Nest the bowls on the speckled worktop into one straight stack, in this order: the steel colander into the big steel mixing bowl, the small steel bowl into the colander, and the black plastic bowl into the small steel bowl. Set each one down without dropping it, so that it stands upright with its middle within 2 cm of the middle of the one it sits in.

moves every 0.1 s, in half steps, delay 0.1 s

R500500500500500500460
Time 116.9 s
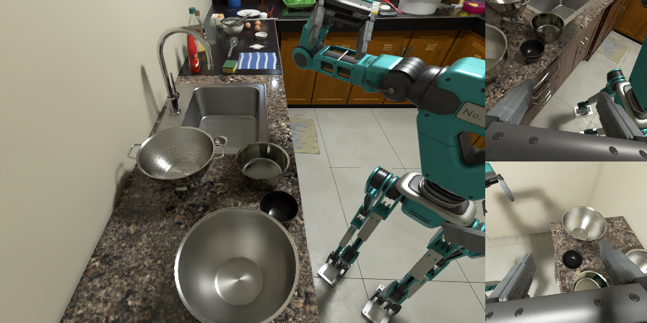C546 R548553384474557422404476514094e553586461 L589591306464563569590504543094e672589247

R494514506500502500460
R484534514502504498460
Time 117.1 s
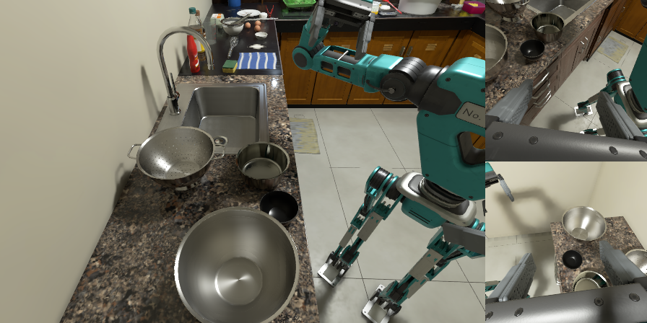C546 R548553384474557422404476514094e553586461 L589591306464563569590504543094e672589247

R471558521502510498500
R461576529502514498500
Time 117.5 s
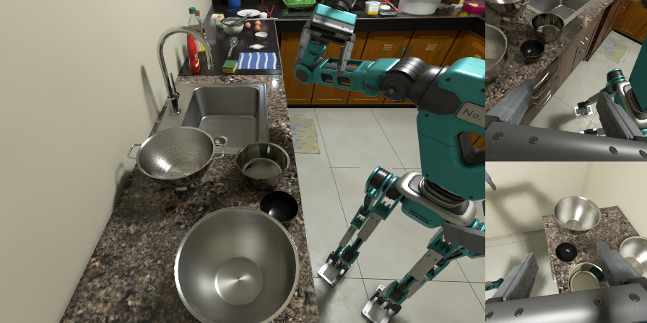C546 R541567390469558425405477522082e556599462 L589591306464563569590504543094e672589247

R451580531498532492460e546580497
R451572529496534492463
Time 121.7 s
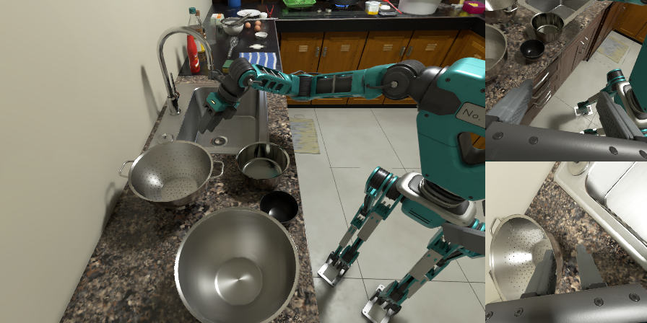C546 R466622406443582491550543575032e550611450 L589591306464563569590504543094e672589247

R461520465500470500500
R463530473500482502500
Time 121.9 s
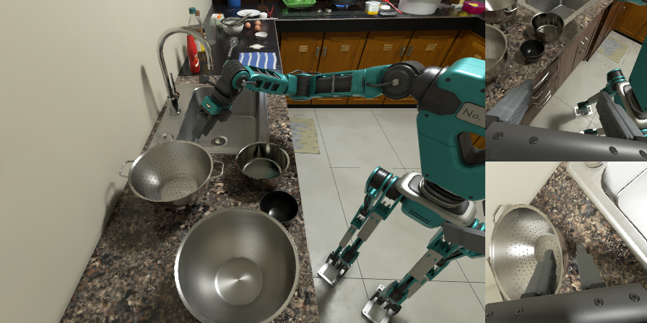C546 R462624403445582485540543581032e548610449 L589591306464563569590504543094e672589247

R468536483500494502488
R474536489
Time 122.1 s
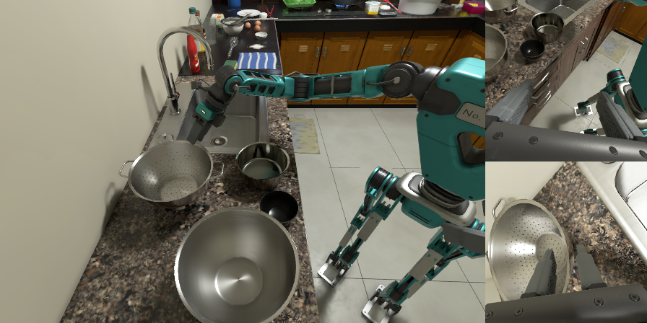C546 R458627400445582482536543583032e547610446 L589591306464563569590504543094e672589247

R480532492
R488518496
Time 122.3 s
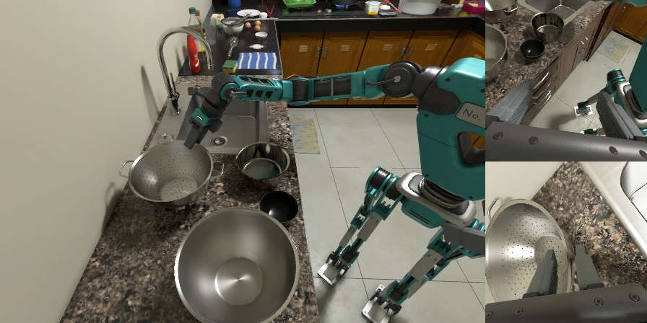C546 R455631399445582482536543583024e546611444 L589591306464563569590504543094e672589247

hold
hold
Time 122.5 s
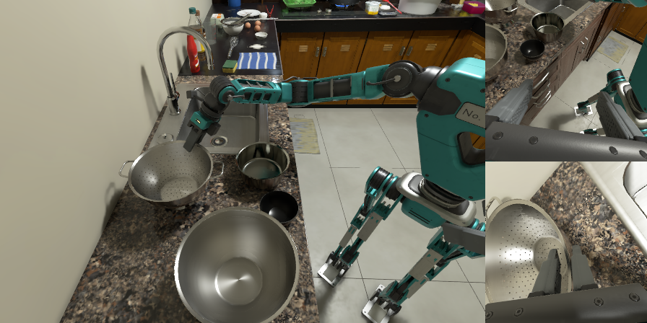C546 R454633399445581482536543583020e545612443 L589591306464563569590504543094e672589247

R500500500500500500480
hold
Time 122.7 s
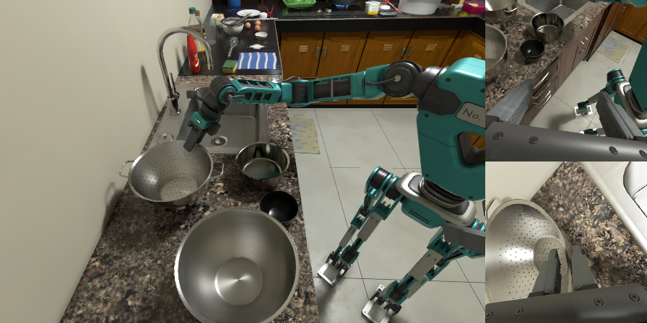C546 R454632399445581482536543583016e545612443 L589591306464563569590504543094e672589247

hold
hold
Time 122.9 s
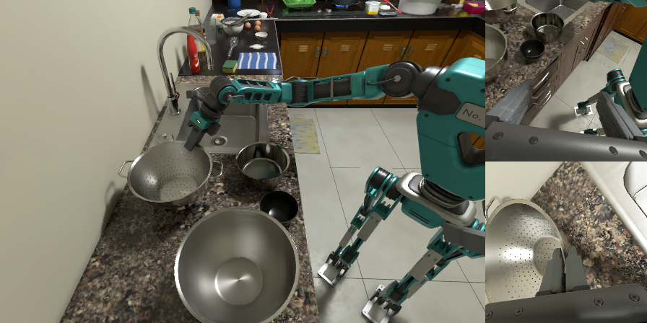C546 R454632398445581482535543583008e545612443 L589591306464563569590504543094e672589247

hold
hold
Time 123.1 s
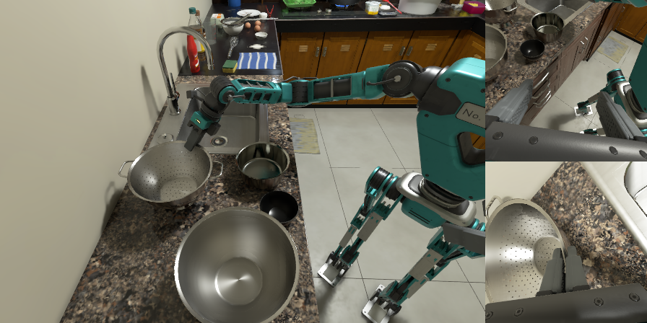C546 R454632398445581481535543583008e545612443 L589591306464563569590504543094e672589247

R502478500
R502454498500500498500
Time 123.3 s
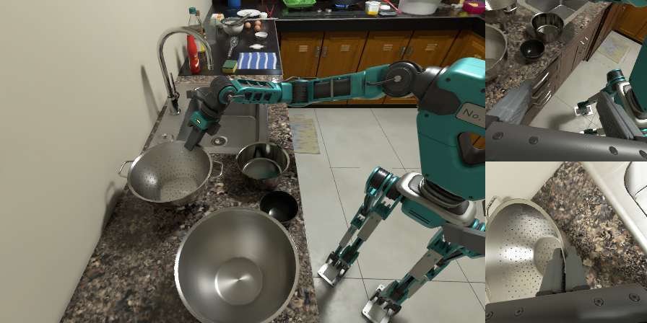C546 R454632398445581481535543583008e545612443 L589591306464563569590504543094e672589247

R508426484498498500500
R517410470496496502500
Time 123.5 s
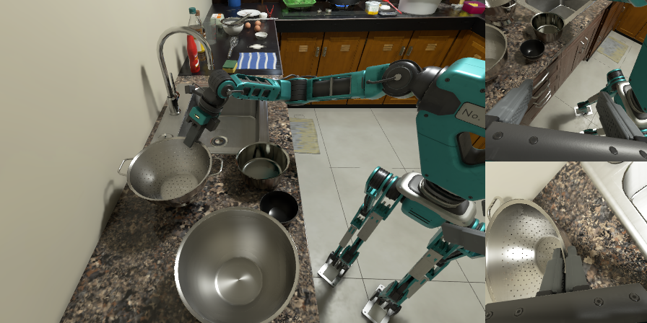C546 R455627398446583483536541584008e544610442 L589591306464563569590504543094e672589247

R525406459496494504500
R529410449496492504500
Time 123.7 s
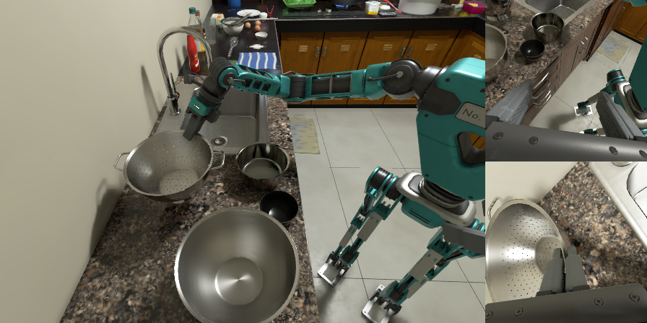C546 R457616394446582481534541584008e542607440 L589591306464563569590504543094e672589247

R533418439498492502500
R538424433498492502500e473486449
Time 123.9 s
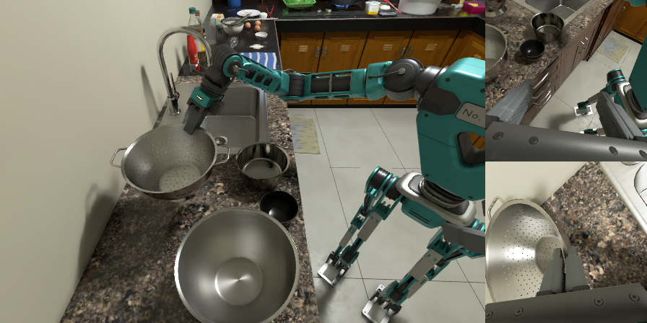C546 R461607388447582480531542585008e539604438 L589591306464563569590504543094e672589247

R544434427496490502500
R548444421496490502500e481482458
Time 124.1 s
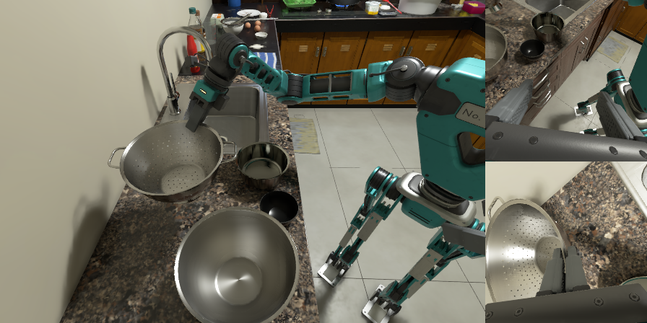C546 R465599381447582478529541587008e536602432 L589591306464563569590504543094e672589247

R550456417498490502500e483468470
R552468413498490500500e485468472
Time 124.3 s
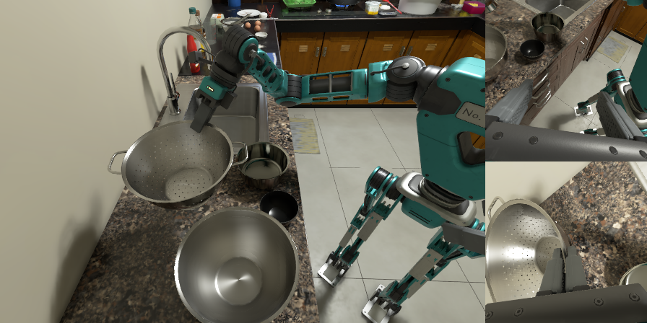C546 R470594372448582477525541588008e534600427 L589591306464563569590504543094e672589247

R554484411498488500500e489480472
R556494409496488502500e489488462
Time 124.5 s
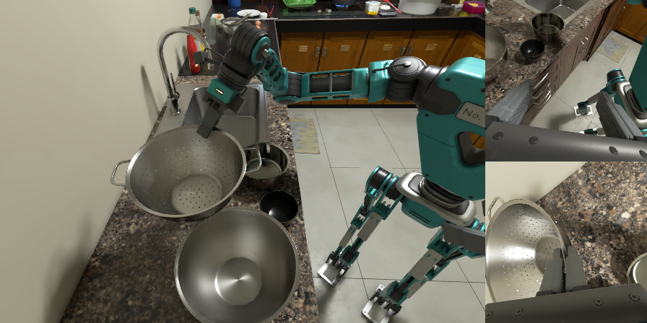C546 R476591362449582475522540589008e532596424 L589591306464563569590504543094e672589247

R554506409496490500500e491490464
R554520413498492500500e495502466
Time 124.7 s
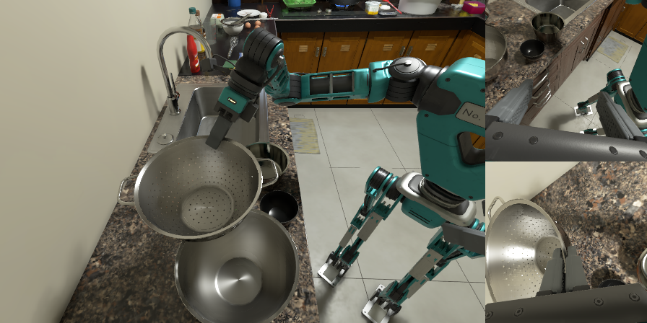C546 R483591352450582473518541590008e531595419 L589591306464563569590504543094e672589247

R550540421498492500500e499518466
R544560431498490500500
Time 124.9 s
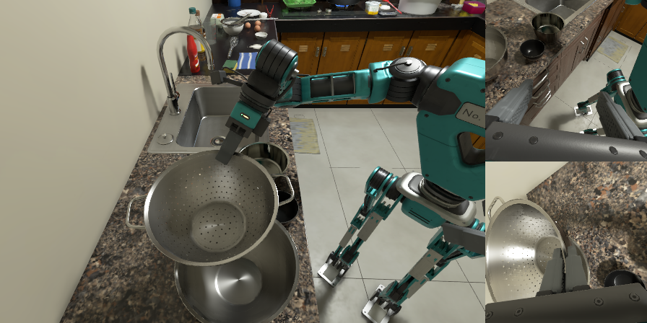C546 R488594343451582472516540590008e530595415 L589591306464563569590504543094e672589247

R529574451498492500500
R521576468498494500500
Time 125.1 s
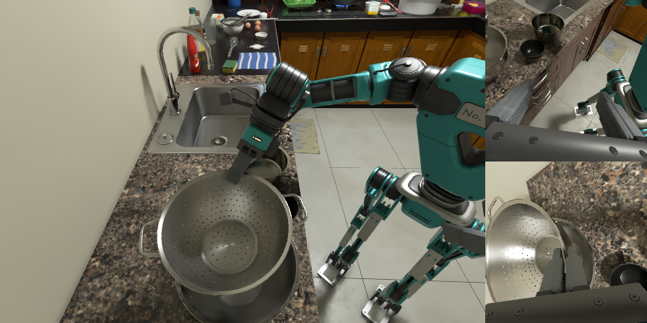C546 R493602336452582470512540591008e530598412 L589591306464563569590504543094e672589247

R510564484
R506546494
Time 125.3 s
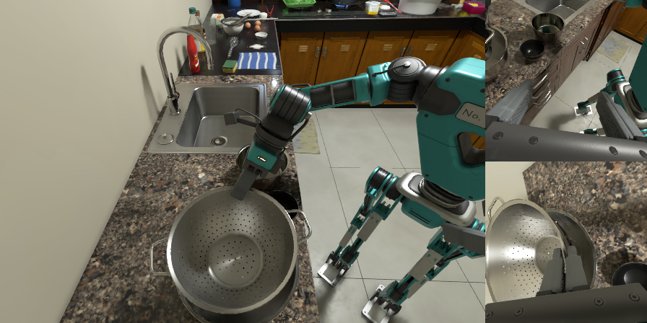C546 R494611333452582470511540591008e531602412 L589591306464563569590504543094e672589247

R502524500
hold
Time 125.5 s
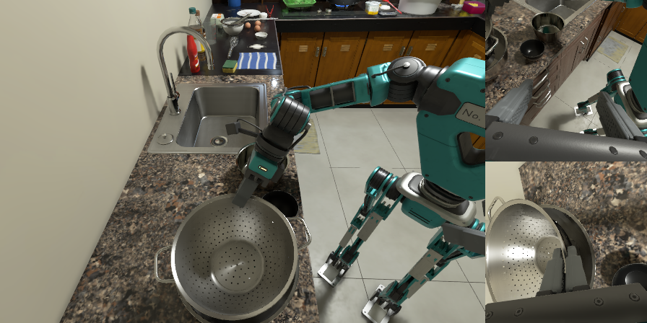C546 R495616332452583470511540591008e532605413 L589591306464563569590504543094e672589247

hold
hold
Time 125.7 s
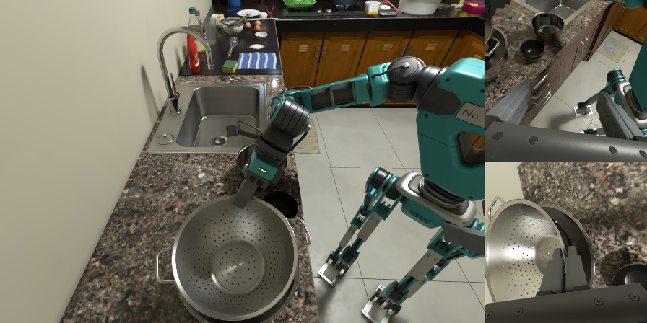C546 R495616332452583470511540591008e532605413 L589591306464563569590504543094e672589247

R500496500496500500500
R500508498492502502500
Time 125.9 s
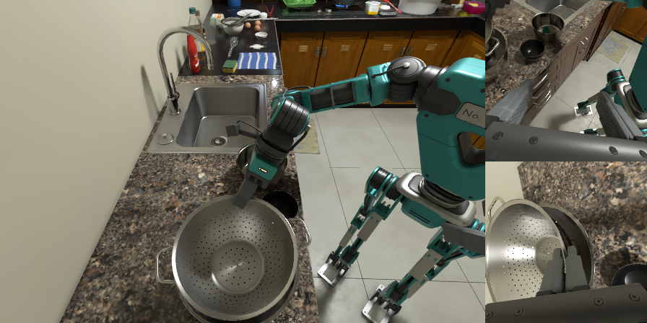C546 R495616333452583470511540591008e532605413 L589591306464563569590504543094e672589247

R502530494490504502500
R504546492490506502500
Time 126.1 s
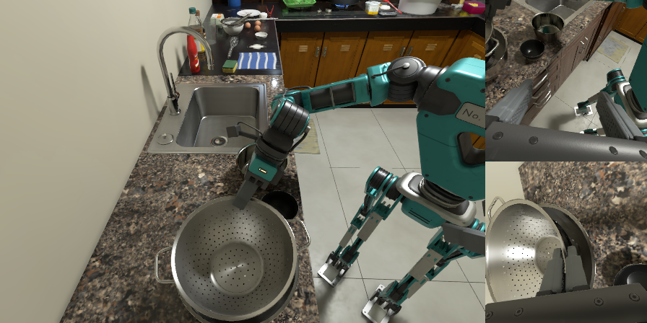C546 R495618332452581468512542590008e533606414 L589591306464563569590504543094e672589247

R502548496492504500500
R502540498
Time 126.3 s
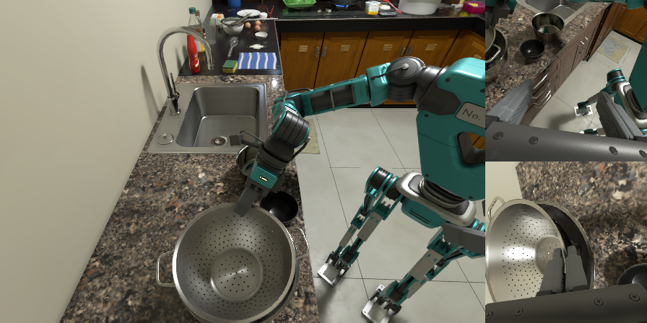C546 R495623331451580467514545588008e534608415 L589591306464563569590504543094e672589247

R502528500
R500514500
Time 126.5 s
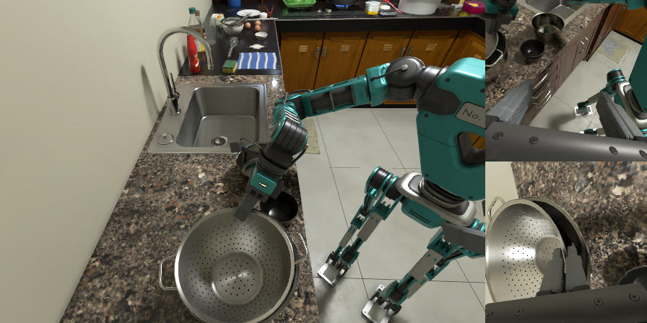C546 R495628331451580466514545588008e535610417 L589591306464563569590504543094e672589247

hold
hold
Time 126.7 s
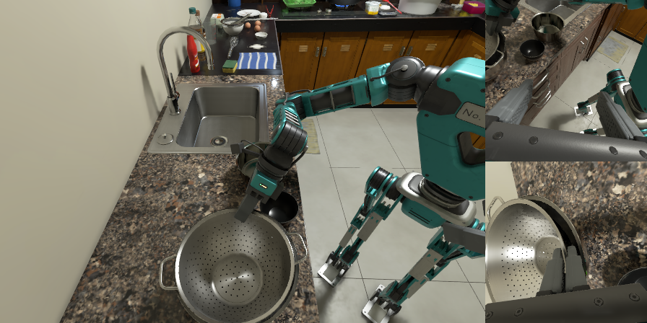C546 R495628331451580465514546588008e535611418 L589591306464563569590504543094e672589247

R500502498
hold
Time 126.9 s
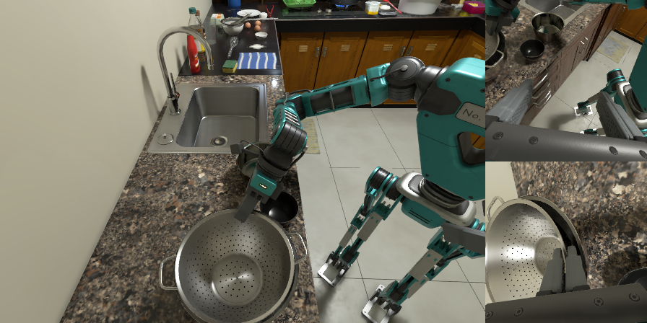C546 R495629331451580465514546588008e535611418 L589591306464563569590504543094e672589247

R500504498502502500510
R500504498502500500506
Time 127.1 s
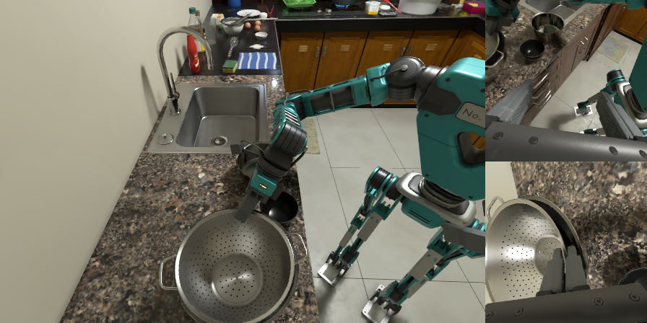C546 R495629331451580466514546588008e535611418 L589591306464563569590504543094e672589247

hold
hold
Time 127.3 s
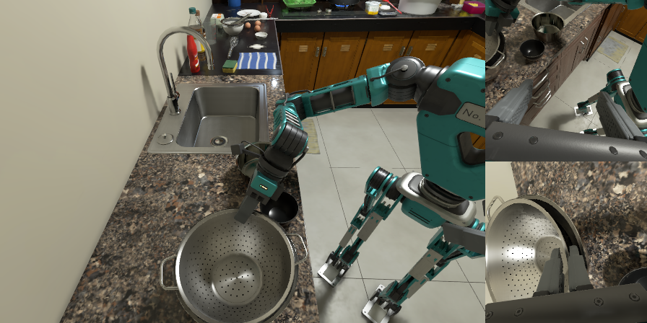C546 R495629331450580466513546588017e535611417 L589591306464563569590504543094e672589247

hold
hold
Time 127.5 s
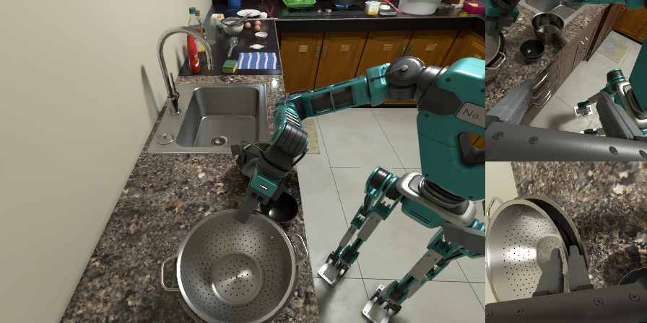C546 R495629331451580466513546588014e535611417 L589591306464563569590504543094e672589247

hold
hold
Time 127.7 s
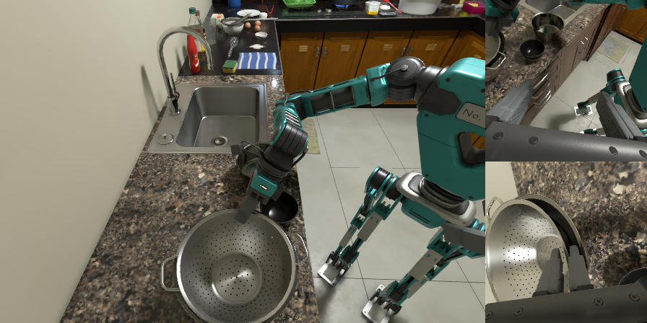C546 R495629331450580466513546588014e535611417 L589591306464563569590504543094e672589247

R500484512
R501464524502502498518
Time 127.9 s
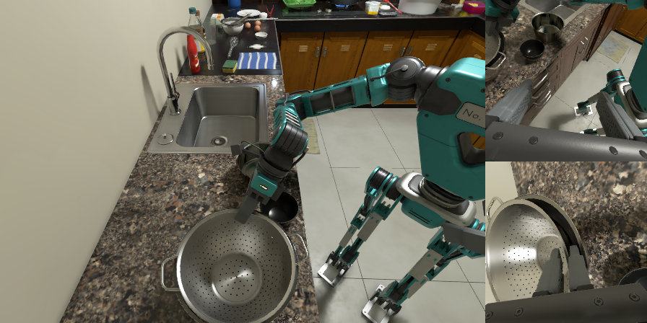C546 R495628331451580466513546588013e535611417 L589591306464563569590504543094e672589247

R505448534504500500500
R511450538506494502500
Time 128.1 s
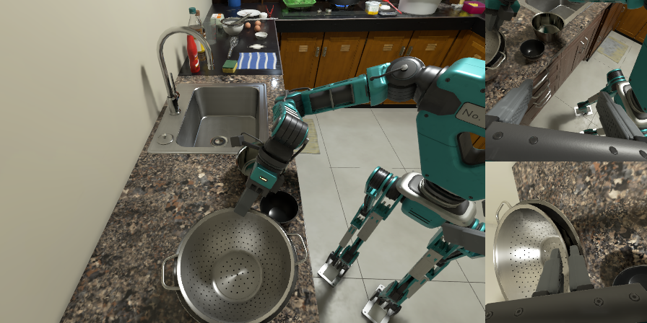C546 R495623334451581467514545588014e535609419 L589591306464563569590504543094e672589247

R523470547514486502500
R535498553522480503500
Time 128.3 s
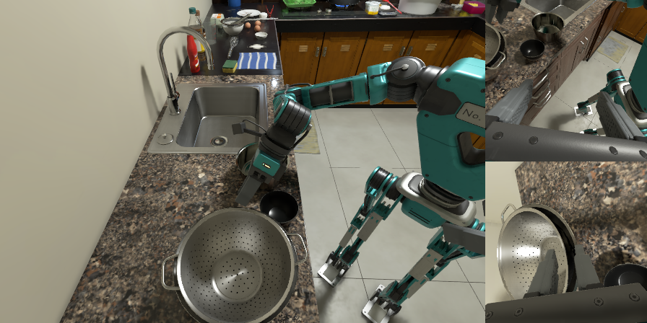C546 R497618339451581468510542590031e534607421 L589591306464563569590504543094e672589247

R539514551526478505500
R537520545526478505500
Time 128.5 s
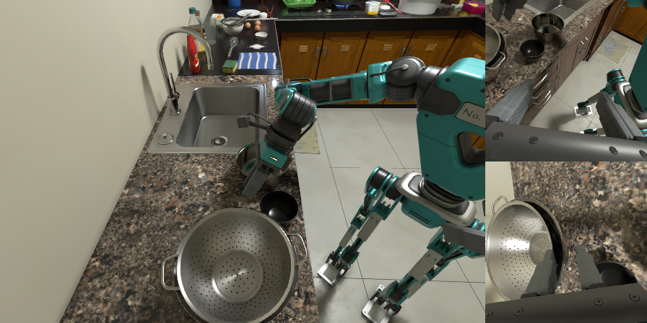C546 R501619345452583471502534594032e535605426 L589591306464563569590504543094e672589247

R535522541526478505500
R535522539526478505500
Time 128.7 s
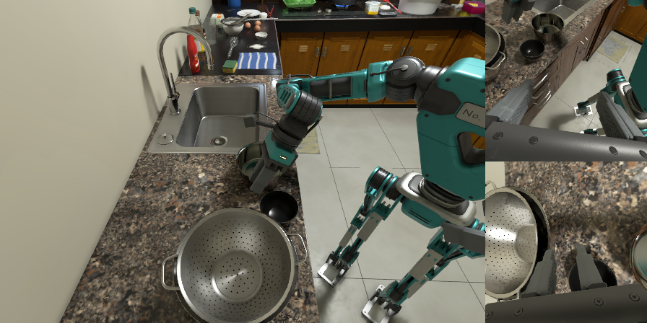C546 R505621350453585475493524597032e536603430 L589591306464563569590504543094e672589247

R533520539528478505500
R531520539528478505500
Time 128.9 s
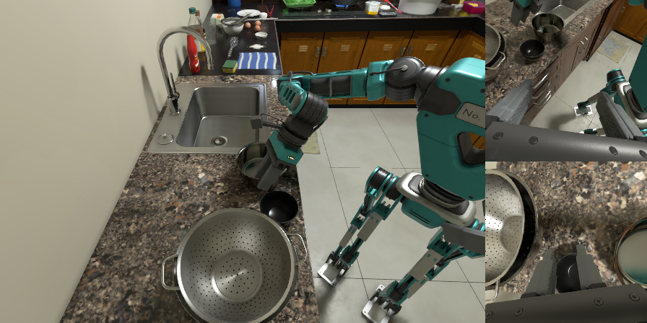C546 R509623354453586480485514598032e537602433 L589591306464563569590504543094e672589247

R531520539526476505500
R531520539526476505500
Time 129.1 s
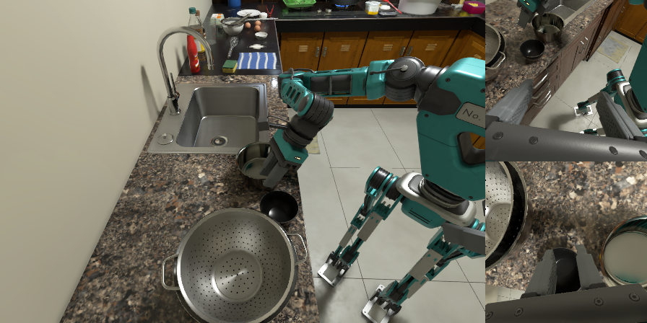C546 R513626358453587485476503597032e537601436 L589591306464563569590504543094e672589247

R533520539526478505500
R535522541526478503500
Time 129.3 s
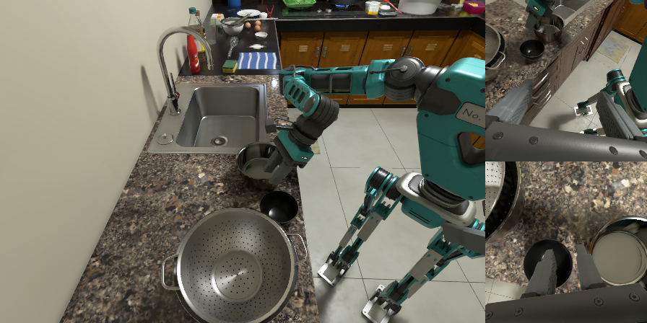C546 R516628363452587489467493594032e538599439 L589591306464563569590504543094e672589247

R537522545526478505500
R537524547526478505500
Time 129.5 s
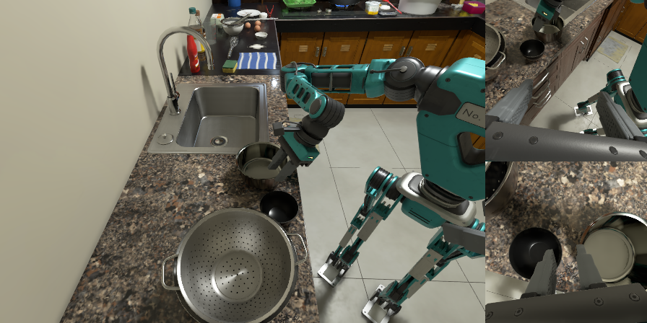C546 R520630367452587494459484590032e540598442 L589591306464563569590504543094e672589247

R535520541520482502500
R529518535516488502500
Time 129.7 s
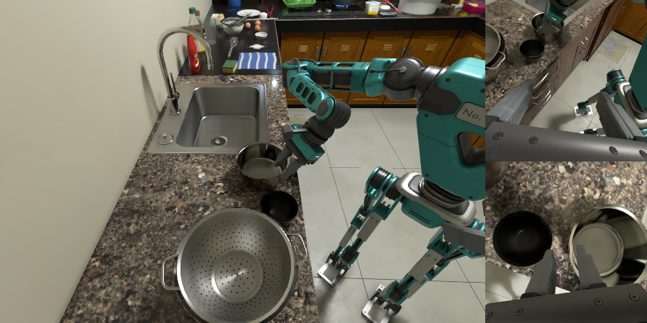C546 R524633373450587498452475584032e541596445 L589591306464563569590504543094e672589247

R516510520
R504502506502498500500
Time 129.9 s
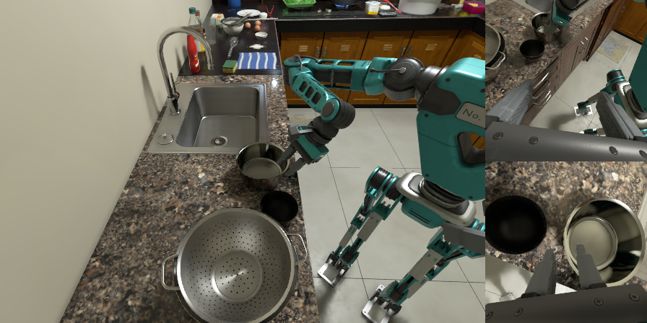C546 R527635376449586500449470581032e542595448 L589591306464563569590504543094e672589247

hold
hold
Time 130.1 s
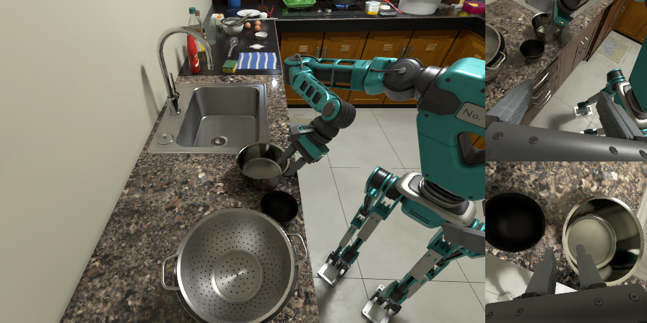C546 R527635376449586500449470580032e543594448 L589591306464563569590504543094e672589247

R488518500
R476536499
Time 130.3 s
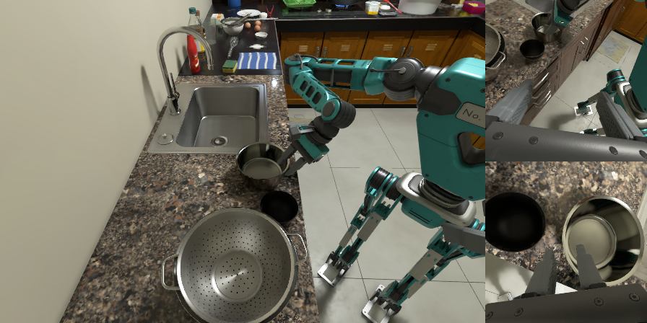C546 R527635376449586500449470581032e543594448 L589591306464563569590504543094e672589247

R472546499500498500500
R472546499500498500491
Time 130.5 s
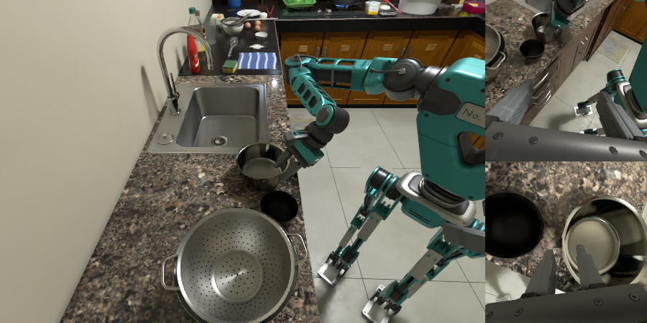C546 R524640376450586500449470580032e543594449 L589591306464563569590504543094e672589247

R478540499
R484528500
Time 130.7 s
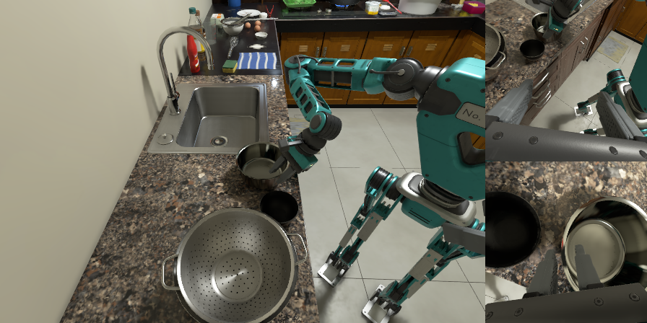C546 R521646376450586500448470580023e544596449 L589591306464563569590504543094e672589247

R492514500
R498504500
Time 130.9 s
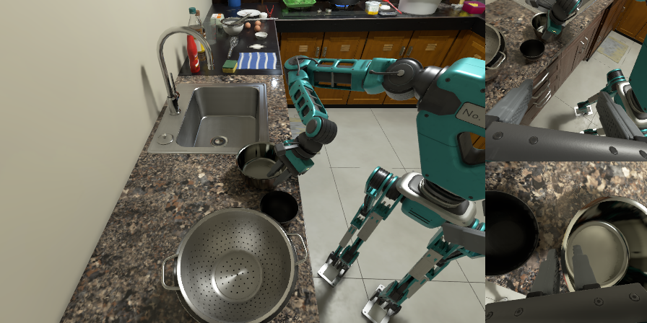C546 R520647376450586500448470580023e544596450 L589591306464563569590504543094e672589247

hold
R500500500500500500477
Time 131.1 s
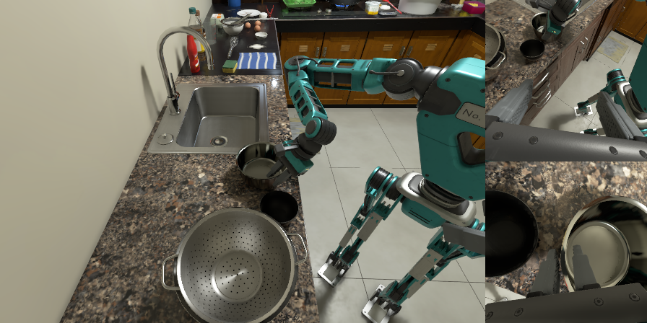C546 R519648376450586500448470580023e544596450 L589591306464563569590504543094e672589247

hold
hold
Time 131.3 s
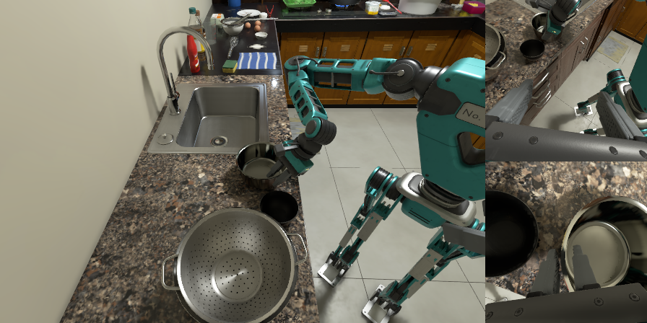C546 R519648376450586500448470580018e544596450 L589591306464563569590504543094e672589247

hold
hold
